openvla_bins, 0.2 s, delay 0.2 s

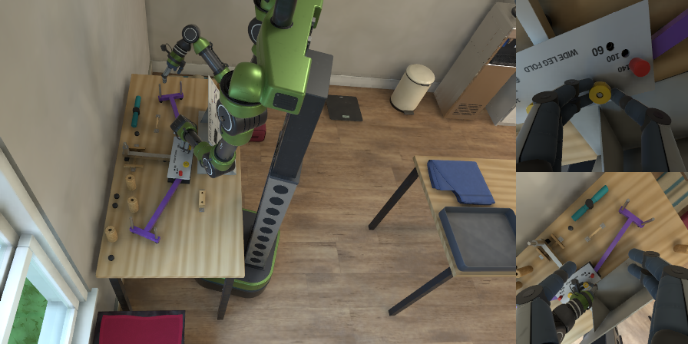R -395 -441 1825, -36 40 84, 52 -67 54, 71, tips 0 -45 146, 12 44 147, -12 43 147. L -342 -122 1983, -15 59 79, 40 -70 59, 19, tips 0 18 144, 12 -19 146, -12 -18 146. Base. Camera 2446, 15 -57 -81

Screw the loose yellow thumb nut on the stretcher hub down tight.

128 128 128 128 128 128 145 128 128 128 128 128 128 128 128 128 128 128 127 118 169 185 8 128 128 128 128 128 128 128 128 128 128 128 128
